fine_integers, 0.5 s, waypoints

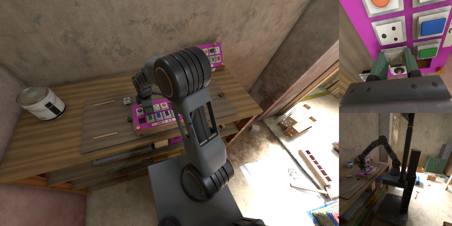R 477 127 86, -1 0 -100, -100 1 1, 36. Base. Camera 9 145 677, 55 -17 -82, -30 -96 0
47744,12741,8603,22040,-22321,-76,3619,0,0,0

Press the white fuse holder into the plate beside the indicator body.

47745,12759,7152,22070,-22300,-66,0,-3,0,4
